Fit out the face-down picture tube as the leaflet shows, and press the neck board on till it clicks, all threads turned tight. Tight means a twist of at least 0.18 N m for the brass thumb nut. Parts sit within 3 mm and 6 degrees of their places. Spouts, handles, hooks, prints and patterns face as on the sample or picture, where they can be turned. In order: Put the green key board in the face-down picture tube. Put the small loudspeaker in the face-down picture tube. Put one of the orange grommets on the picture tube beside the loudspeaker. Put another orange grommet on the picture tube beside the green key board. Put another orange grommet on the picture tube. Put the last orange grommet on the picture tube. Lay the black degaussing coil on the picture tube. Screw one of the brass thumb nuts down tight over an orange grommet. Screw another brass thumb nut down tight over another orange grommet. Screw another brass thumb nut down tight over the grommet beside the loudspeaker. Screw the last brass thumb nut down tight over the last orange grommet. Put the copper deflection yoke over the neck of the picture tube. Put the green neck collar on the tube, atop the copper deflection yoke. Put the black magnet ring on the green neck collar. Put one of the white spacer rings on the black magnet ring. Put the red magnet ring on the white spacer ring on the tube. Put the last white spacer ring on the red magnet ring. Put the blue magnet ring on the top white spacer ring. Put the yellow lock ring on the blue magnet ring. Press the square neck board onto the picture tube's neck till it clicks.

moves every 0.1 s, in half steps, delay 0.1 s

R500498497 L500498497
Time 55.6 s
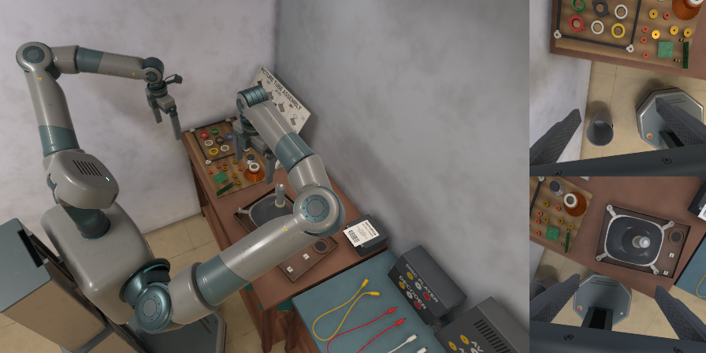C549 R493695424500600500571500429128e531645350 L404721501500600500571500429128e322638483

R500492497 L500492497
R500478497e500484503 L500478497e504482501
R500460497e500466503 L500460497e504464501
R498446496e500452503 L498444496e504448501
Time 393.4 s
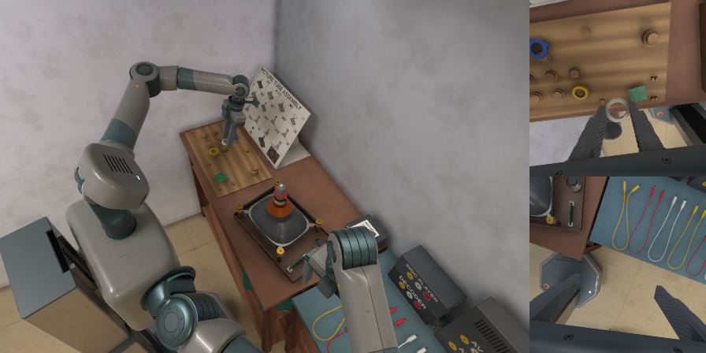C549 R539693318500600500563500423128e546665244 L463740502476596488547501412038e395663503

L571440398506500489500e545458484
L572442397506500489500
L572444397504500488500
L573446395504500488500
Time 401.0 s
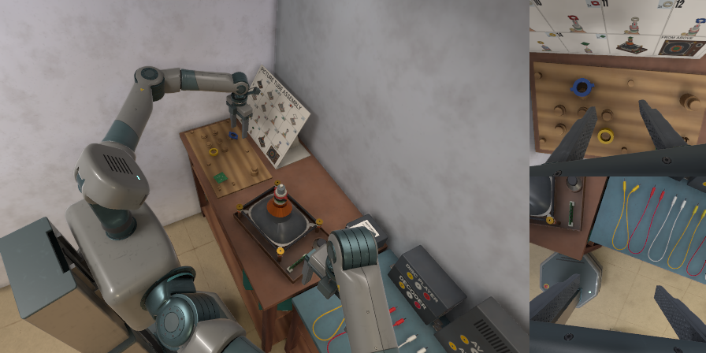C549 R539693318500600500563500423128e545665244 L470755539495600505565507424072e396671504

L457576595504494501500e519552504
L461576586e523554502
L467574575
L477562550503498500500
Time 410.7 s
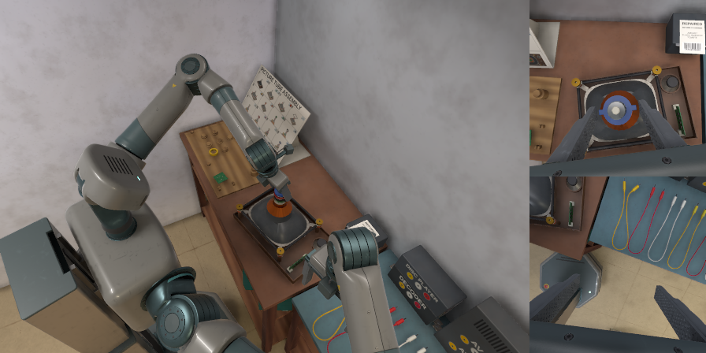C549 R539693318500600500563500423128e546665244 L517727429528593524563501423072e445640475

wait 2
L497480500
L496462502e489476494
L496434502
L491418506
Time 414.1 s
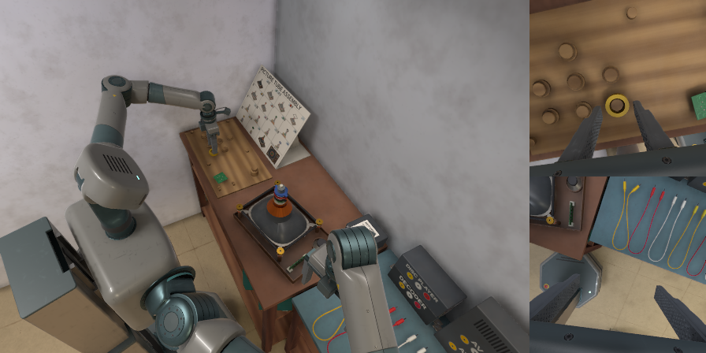C549 R538693318500600500563500423128e546665244 L440773527500600500541500409054e363678503

hold
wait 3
L501498498
L502498497
hold
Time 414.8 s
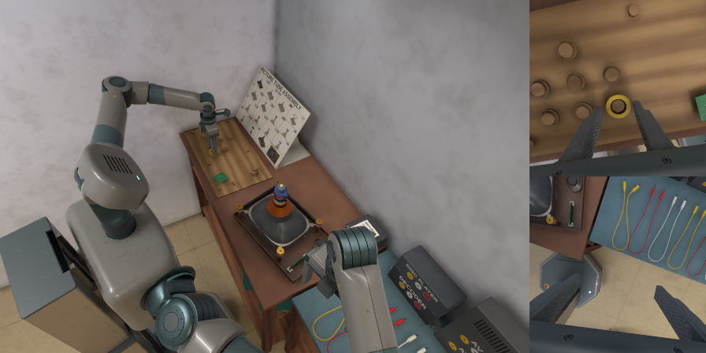C549 R539693318500600500563500423128e546665244 L440774527500600500541500409054e363679503

hold
hold
L498508499
L498518499
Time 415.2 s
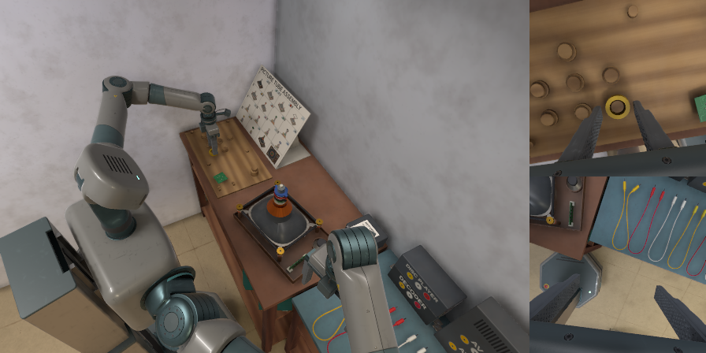C549 R539693318500600500563500423128e546665244 L441774527500600500541500409054e363679503

L498526499
L498524499
L497516498
hold
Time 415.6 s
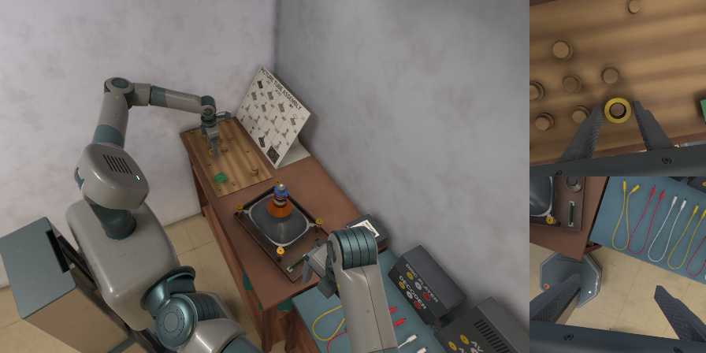C549 R539693318500600500563500423128e546665244 L440779527500600500541500409054e364681504

L500500497
hold
L500498500500500500484
hold
L498498499
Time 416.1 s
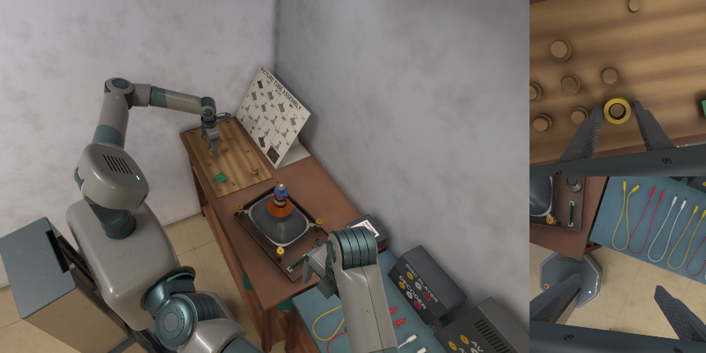C549 R539693318500600500563500423128e546665244 L440779527500600500541500409043e364681504

hold
hold
L498498499500500500492
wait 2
L498486499
L501472496
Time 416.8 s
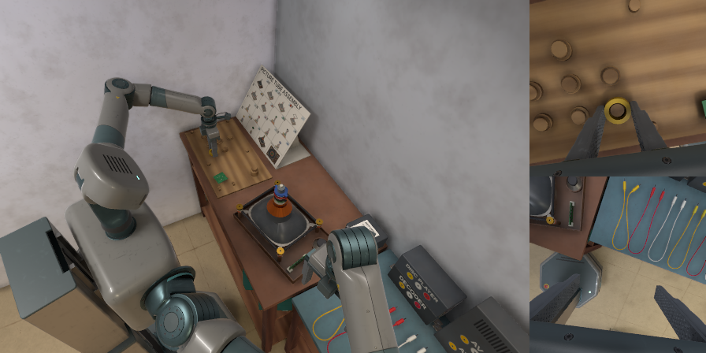C549 R539693318500600500563500423128e546665244 L440779527500600500541500409043e364681504

L513450482
L526436465e510470500
L542424444
L554420428
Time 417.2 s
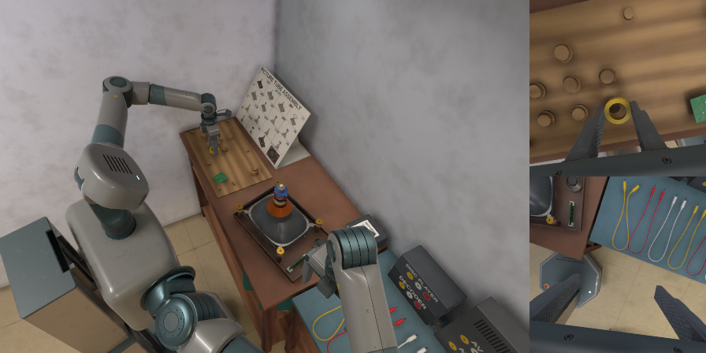C549 R538693318500600500563500423128e546665244 L443771524500600500541500409043e365677504

L561418418
L563420415
L563422412e556460502
L566422412e563454499
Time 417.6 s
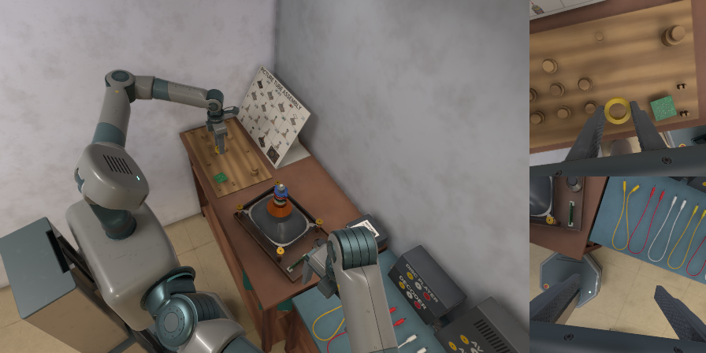C549 R539693318500600500563500422128e546665244 L453759512500600501541501409043e370672504

L567426410e567452497
L568428409e571456495
L568428409e576454492
L567430407e581454488
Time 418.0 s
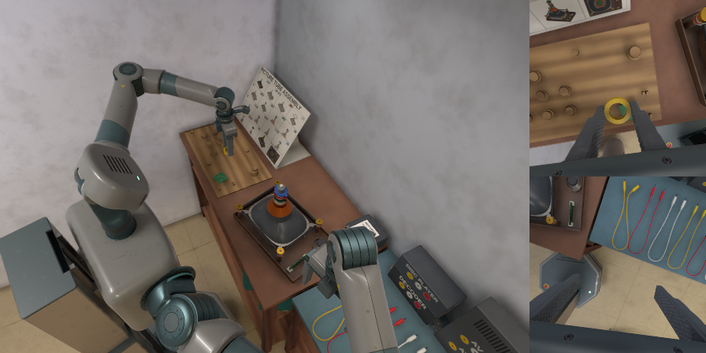C549 R539693318500600500563500423128e546665244 L465746496500600501541501409043e381664504

L567432407e582450484
L569434407
L569436407
L571436405
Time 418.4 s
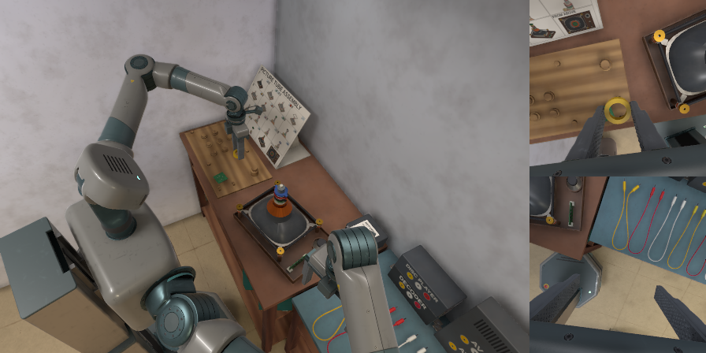C549 R539693318500600500563500423128e546665244 L478732478500600501541501409043e399653500

L571438405e591454465
L572440404e593454459
L572444404e595456453
L571448401e594460451
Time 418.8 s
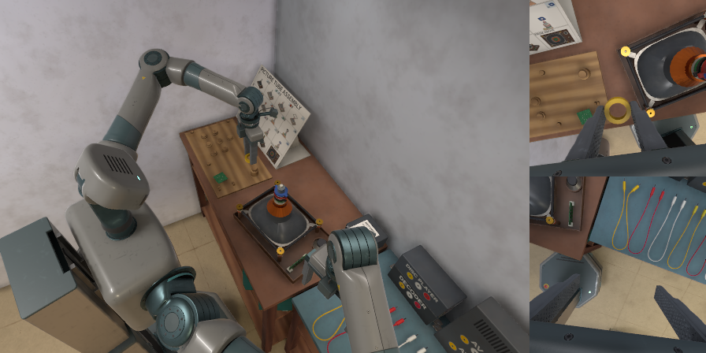C549 R539693318500600500563500423128e546665244 L491722462499600500541501409043e415645493

L574452401e595466446
L574456401e595468439
L575466399e596476435
L573478399e593484435
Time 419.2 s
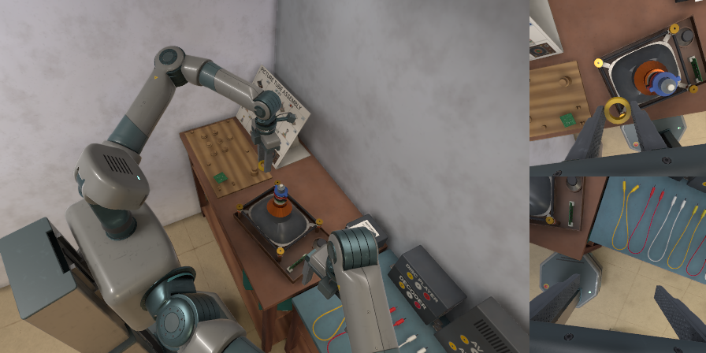C549 R539693318500600500563500423128e546665244 L503715446499600500541501409043e428640485

L562502414e582496444
L547522433
L529534462
L510534483
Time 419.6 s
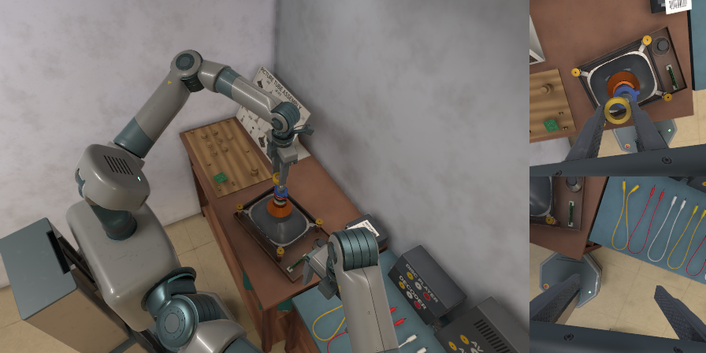C549 R539693318500600500563500422128e546665244 L515714431499600501541501409043e443638475

L500522497
hold
hold
hold
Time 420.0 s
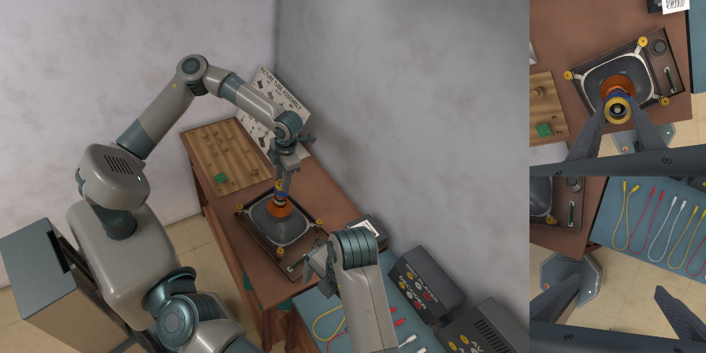C549 R539693318500600500563500423128e546665244 L517718429500600500541500409043e445640474

hold
hold
L497498500
L496498502
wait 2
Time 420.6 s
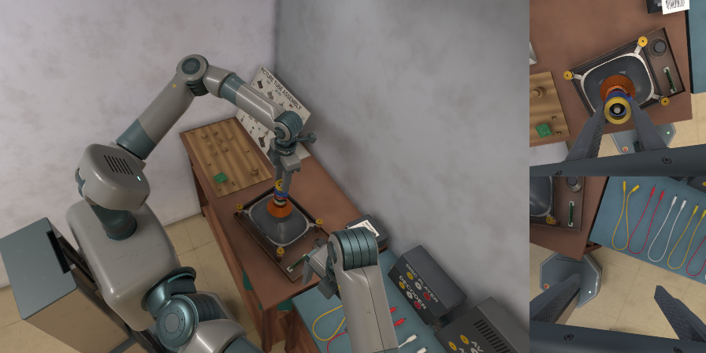C549 R539693318500600500563500422128e546665244 L517718429500600500541500409043e445640474

hold
L497500500
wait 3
L496504499
L497510500
L497518500
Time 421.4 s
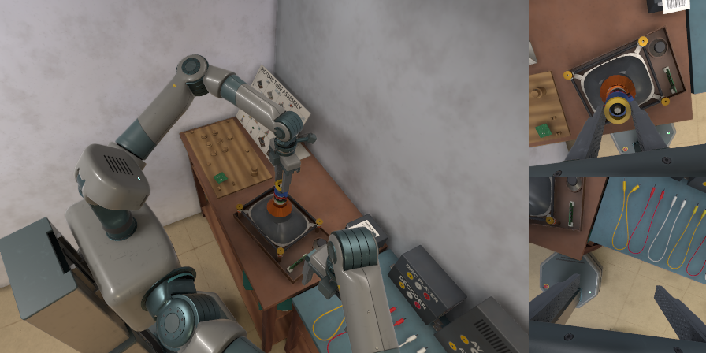C549 R539693318500600500563500423128e546665244 L516719429500600500541500409043e445641474

L497522500
L497526500
L497528500
L497530500
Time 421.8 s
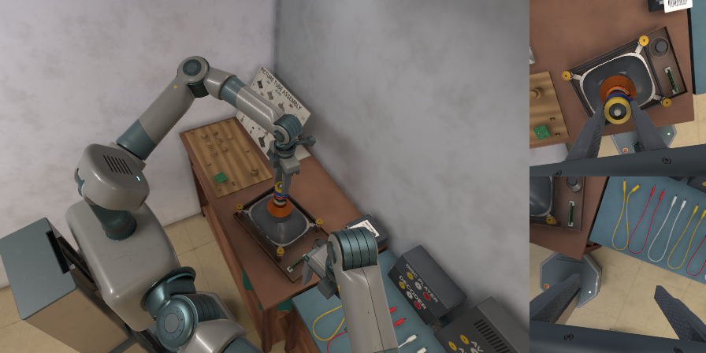C549 R538693318500600500563500423128e546665244 L516722429500600500541500409043e446642475

L497526500
L497520500
hold
L497506500
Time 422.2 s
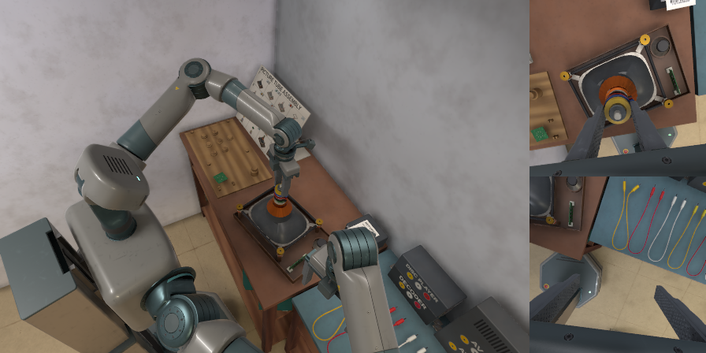C549 R539693318500600500563500422128e546665244 L516725429500600500541500409043e447644475

L497502500
L497500500
hold
hold
L497498500
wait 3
L497498500500500500510
hold
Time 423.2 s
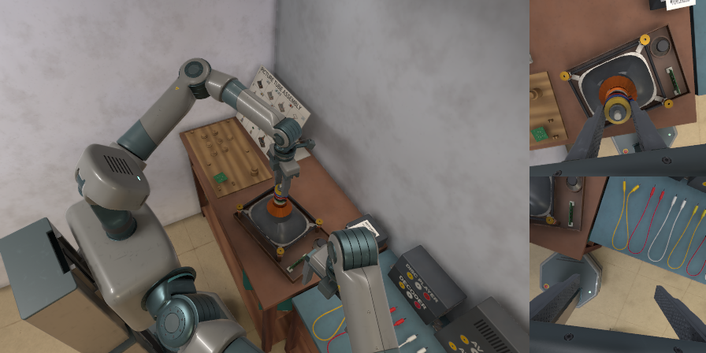C549 R539693318500600500563500423128e546665244 L516725429500600500541500409046e446644475

hold
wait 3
L497484500
L497468500
L495446504
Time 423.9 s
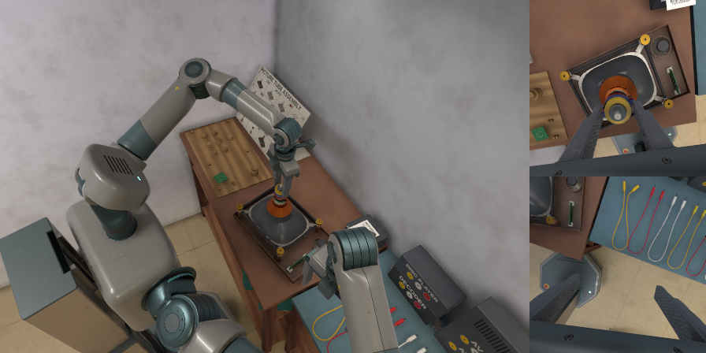C549 R539693318500600500563500423128e546665244 L516724429500600500541500409053e446643475

L486434509
L464438531
L438454553500498500500e431478536
L416478572500494500500
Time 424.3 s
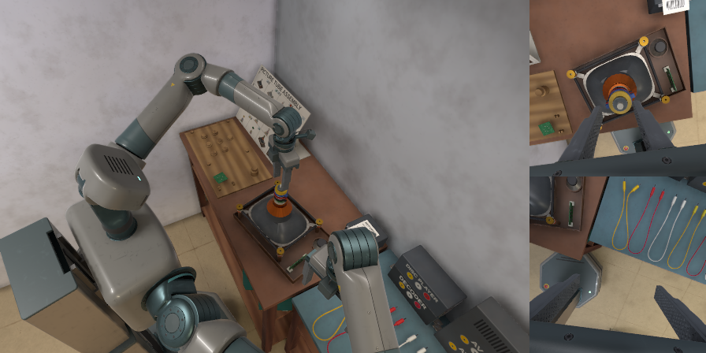C549 R539693318500600500563500423128e546665244 L513714432500600500541500409053e439639478

L407500581500492500506
L405522584500492500500
L406536582500492500500e404528558
L409548579500492500500e405534554
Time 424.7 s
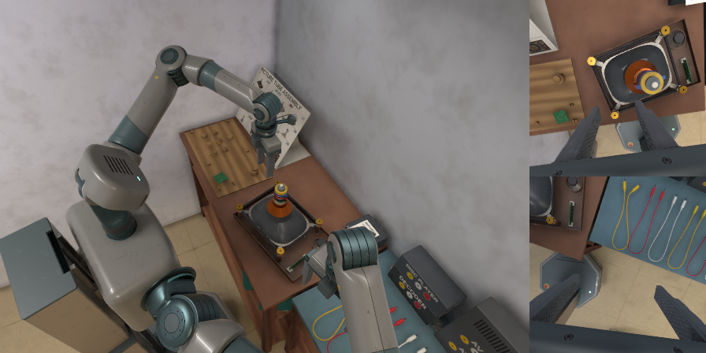C549 R539693318500600500563500423128e546665244 L500713444501600500545500411059e426640486

L414558575500492500500e409538549
L416566572500492500500
L417572571502492501500
L421578569500492503500
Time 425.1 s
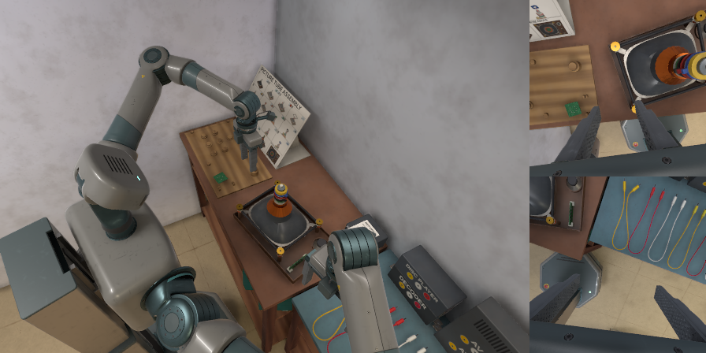C549 R539693318500600500563500422128e546665244 L485723457501600500549500413059e409646495

L424582565499492502500
L428588563500492500500e424556525
L430590560500492500500
L433594557502492501500
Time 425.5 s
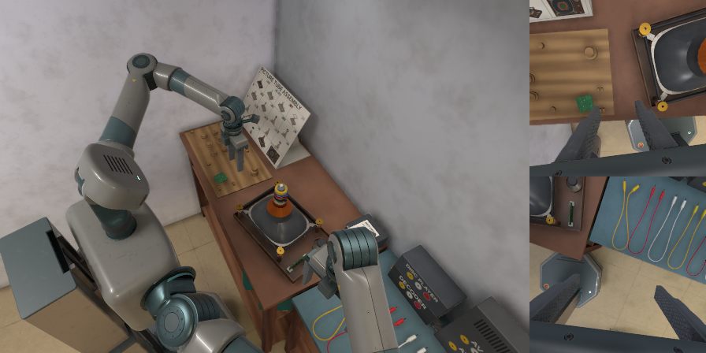C549 R539693318500600500563500422128e546665244 L472738469500600500553500415059e394656501

L435596554502492501500
L439602552500492500500
L443602550501492498500e447556508
L449600545e459548504
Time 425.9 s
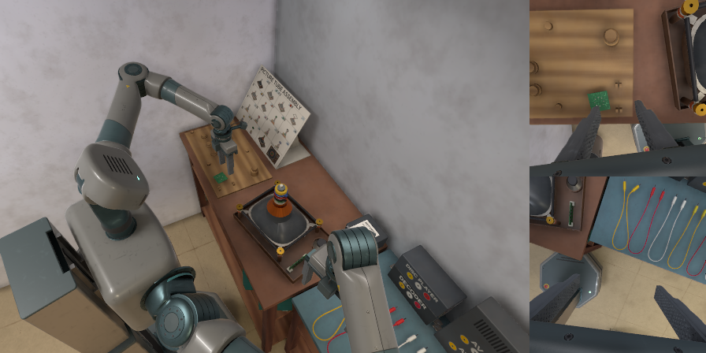C549 R539693318500600500563500423128e546665244 L461755479500600500557500418059e382667504

L458592536
L469574524500498500500
L482552514
L491528506
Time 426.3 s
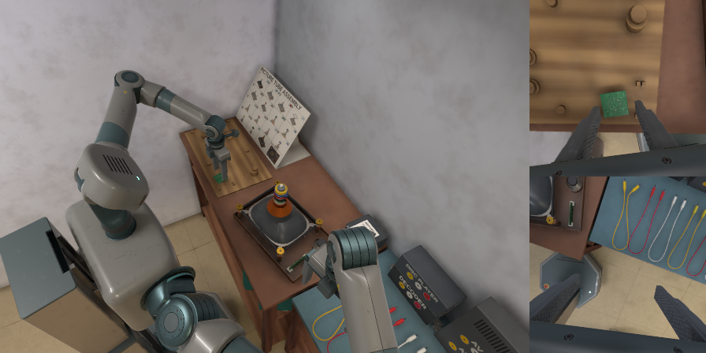C549 R539693318500600500563500422128e546665244 L453771486500600500559500420059e375675505

hold
hold
hold
hold
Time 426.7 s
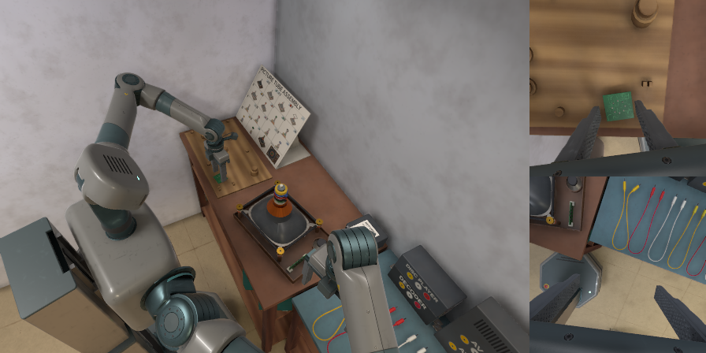C549 R539693318500600500563500423128e546665244 L452775487500600500560500420059e375677505

hold
hold
L501498498
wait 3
L498510499
L500518497
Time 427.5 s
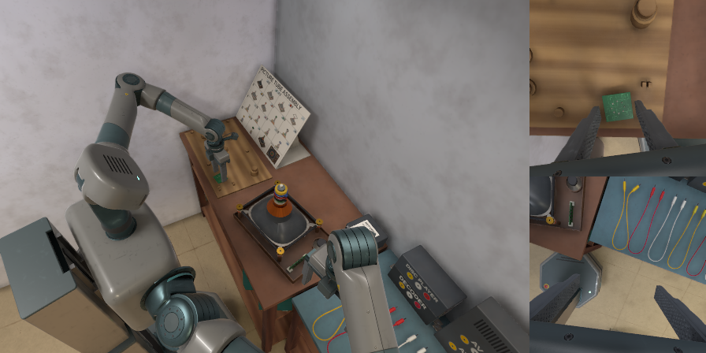C549 R539693318500600500563500423128e546665244 L453775487500600500560500420059e375677505

L500526497
L498522499
L498516499
L498506499
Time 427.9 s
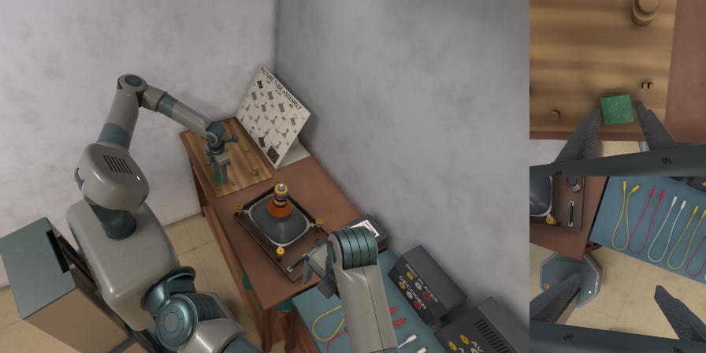C549 R539693318500600500563500423128e546665244 L453779486500600500560500420059e376679505

hold
hold
L498498499500500500479
hold
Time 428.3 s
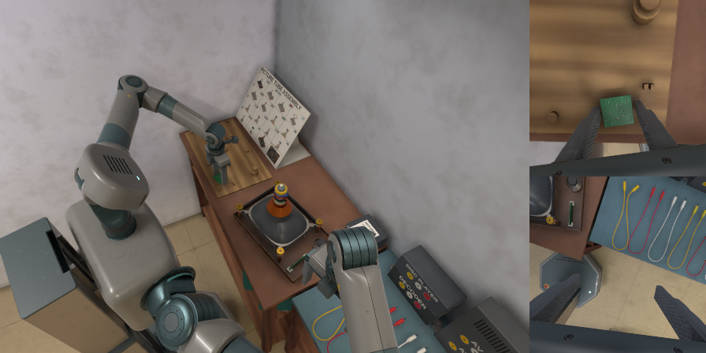C549 R539693318500600500563500423128e546665244 L453780486500600500560500420059e377679505

hold
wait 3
L498486499
L500472500
L506448495
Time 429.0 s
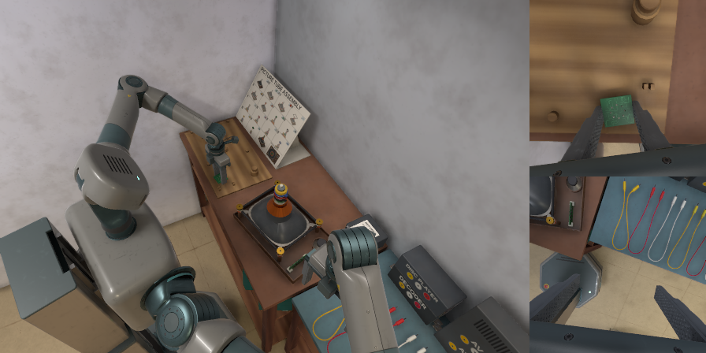C549 R539693318500600500563500423128e546665244 L453780486500600500560500420049e377679505

L514430485e510462497
L530410470
L544402458
L555398449500498500500
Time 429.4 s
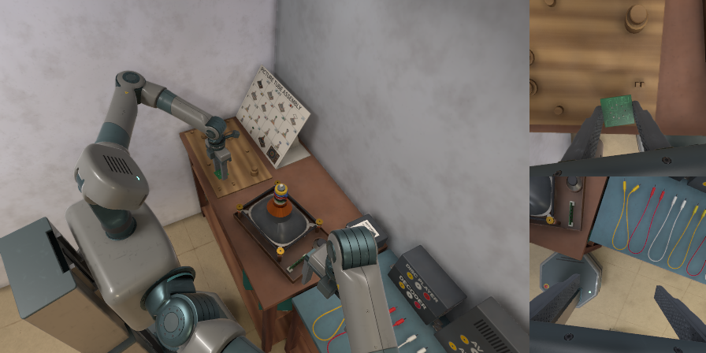C549 R538693318500600500563500423128e546665244 L455769484500600500560500420049e377673505

L559400444
L561402441500498500500
L563404439500498500500e576442485
L565406439e580438480
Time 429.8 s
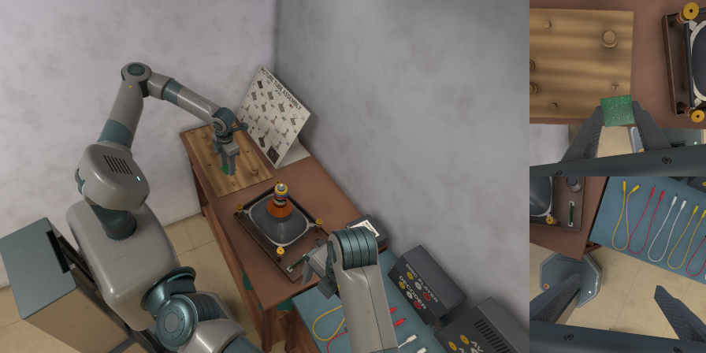C549 R539693318500600500563500422128e546665244 L465751475500600500561500420049e387664503

L567408437500498500500e581438475
L569412434e584442471
L570416433500498500500e585444466
L573418432e586446462
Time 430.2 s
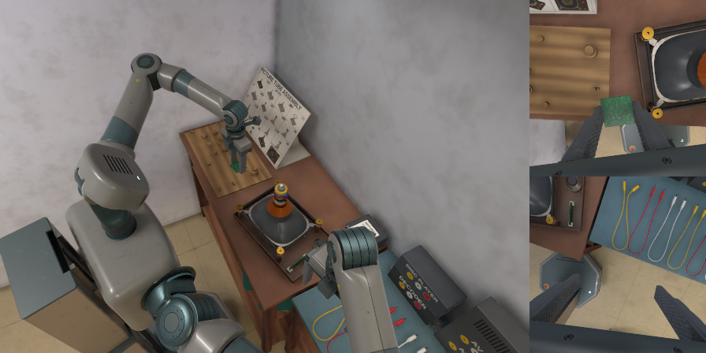C549 R539693318500600500563500423128e546665244 L477735464500600501562501421049e401653499

L574420431498498499500e585450456
L575424429498498499500e586454452
L577428427e587456447
L579432424500498500500
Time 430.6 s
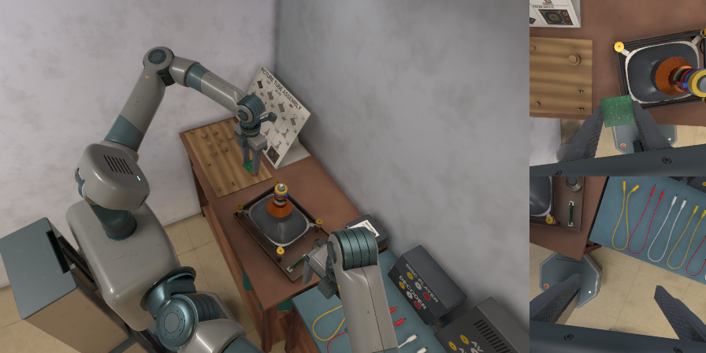C549 R539693318500600500563500423128e546665244 L492720451500600500563500422049e420642490

L580438423
L584450421
L583466422500498497500
L569494434e578496446
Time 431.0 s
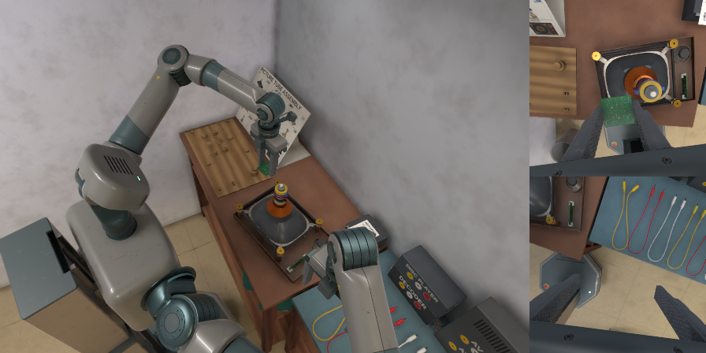C549 R539693318500600500563500423128e546665244 L505711439499600500563501423049e432637481

L551520451e559506461
L529532472
L511532488
L501520498
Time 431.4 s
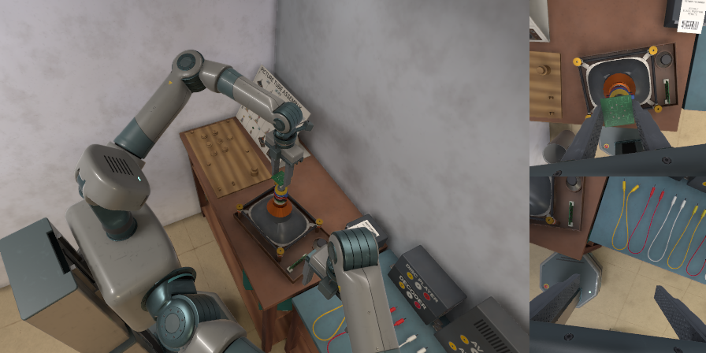C549 R539693318500600500563500423128e546665244 L516713429500600500564500423049e444638473

L497510500500500500500
hold
hold
hold
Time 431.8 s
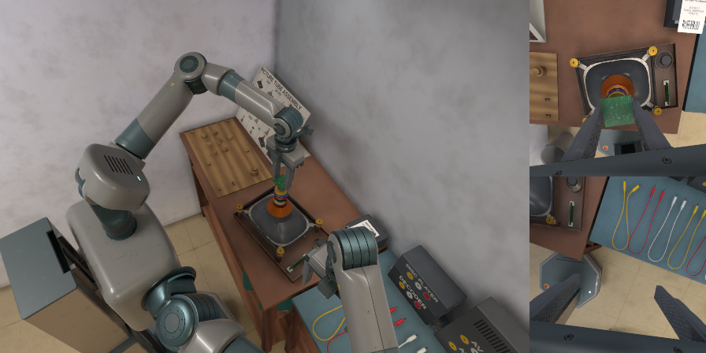C549 R539693318500600500563500423128e546665244 L517715429500600500564500423049e445638474

hold
hold
L494498501
L493498502
hold
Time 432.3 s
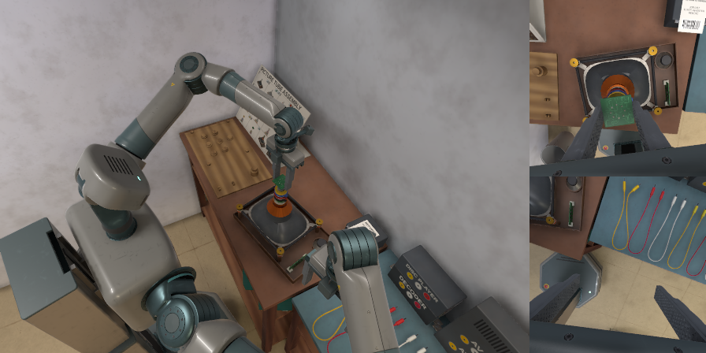C549 R539693318500600500563500422128e546665244 L516715429500600500564500423049e445638474

hold
hold
L497502500
L498508499
L497514500
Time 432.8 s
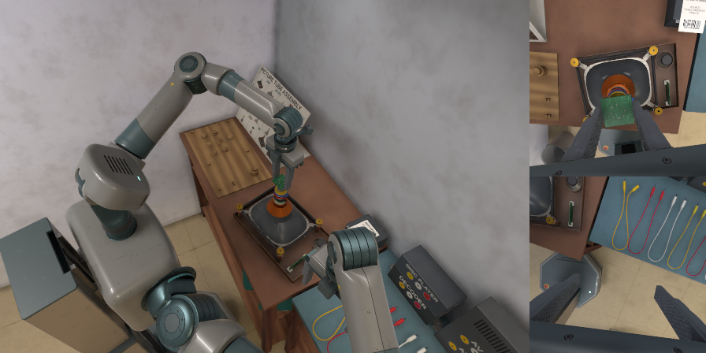C549 R539693318500600500563500423128e546665244 L516715429500600500564500423049e444638474

L497516500
L497514500
L497518500
L497522500
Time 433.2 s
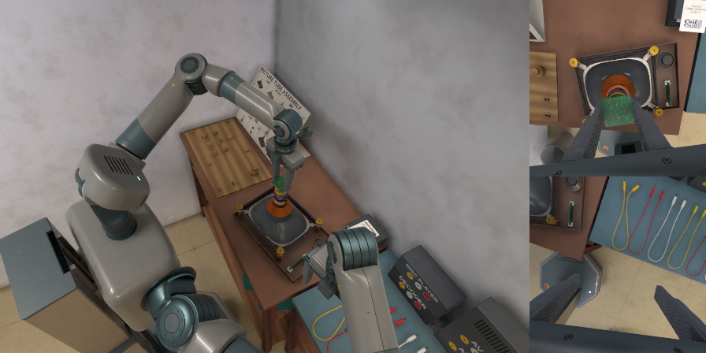C549 R539693318500600500563500423128e546665244 L516717429500600500564500423049e445639474

L497526500
L497528500
L497532500
hold
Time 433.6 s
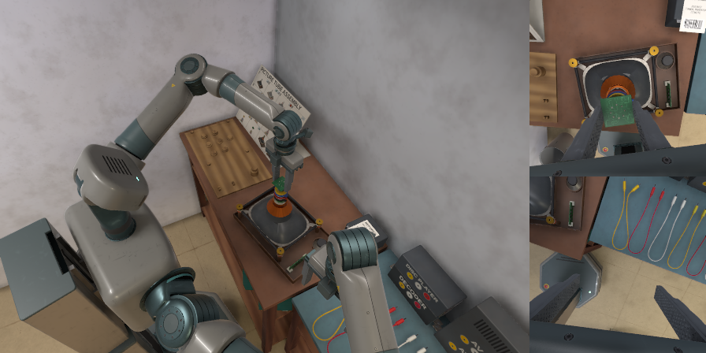C549 R538693318500600500563500422128e546665244 L516718429501600501564500423049e445640474

hold
L497524500
hold
hold
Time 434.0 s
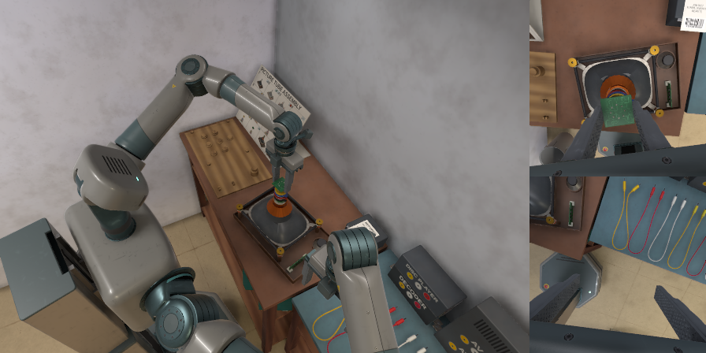C549 R538693318500600500563500423128e546665244 L516719429500600500564500423049e445641475

L497516500
L497508500
L497502500
L497496500
hold
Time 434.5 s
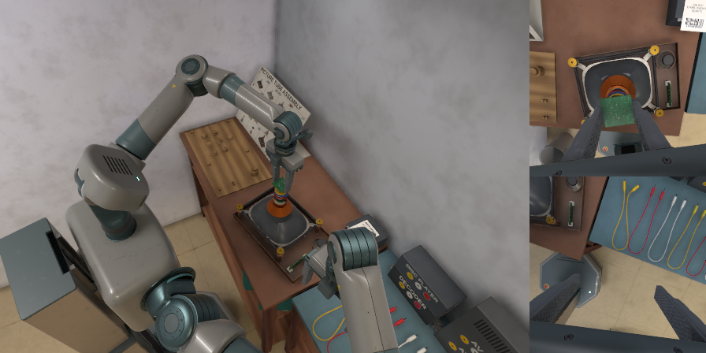C549 R539693318500600500563500423128e546665244 L516719429500600500564500423049e445641475

hold
hold
L497496500500500500512
hold
hold
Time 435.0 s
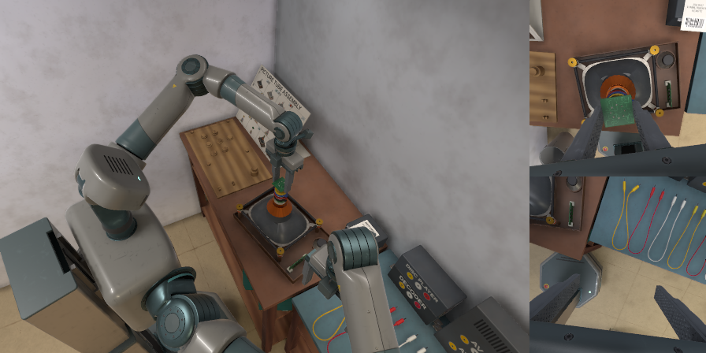C549 R539693318500600500563500423128e546665244 L516719429500600500564500423055e445641475

hold
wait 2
L497482500
L494464501
L483440502e481468496
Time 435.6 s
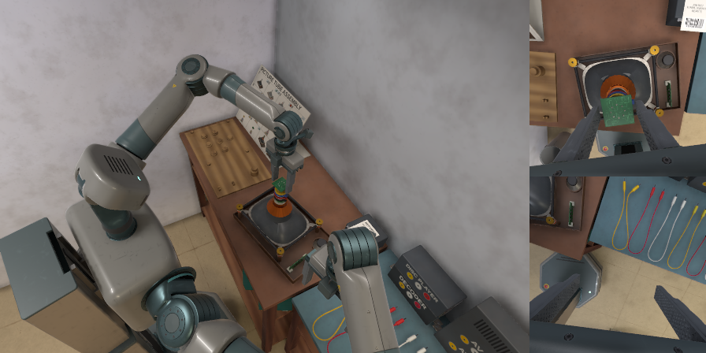C549 R539693318500600500563500423128e546665244 L516718429500600500564500423061e445641474

L464428508e466460502
L431438516e440462520
L402458524e420474537
L384476528
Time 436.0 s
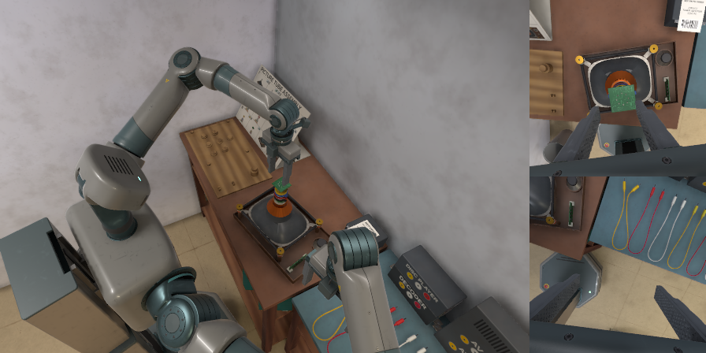C549 R539693318500600500563500423128e546665244 L511707430500600500564500423061e439634475

L385484527500500500519
L407490521
L435494514
L464498508
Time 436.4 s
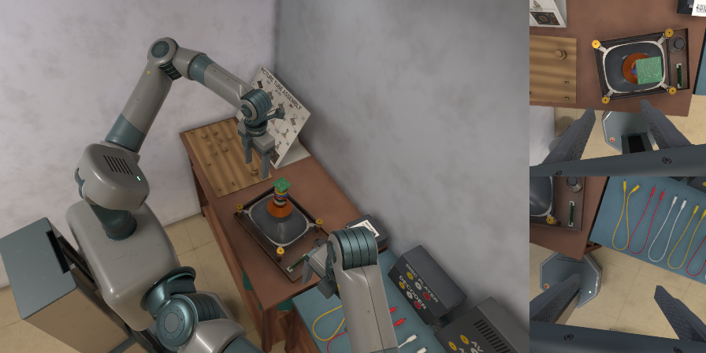C549 R538692318500600500563500423128e546665244 L493704434501600500564500423080e423632483

L483498502
hold
hold
hold
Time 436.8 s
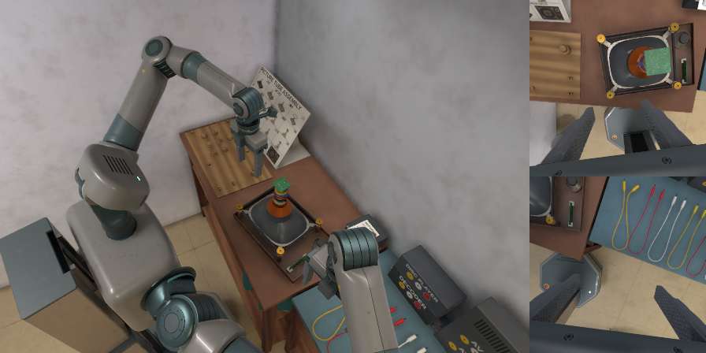C549 R539693318500600500563500422128e546665244 L489704435500600500564500423080e419632485

hold
hold
hold
hold
